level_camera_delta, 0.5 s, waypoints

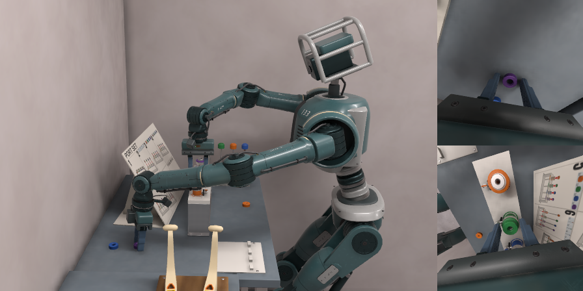R -61 593 1591, 2 100 0, -100 2 1, 40. L -240 750 1362, -11 99 -2, 34 2 -94, 44. Base. Camera 1525, 1 29 96, 100 -2 0

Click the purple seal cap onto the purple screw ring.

R500500500500500501500 L500500500500500500475 B499500500
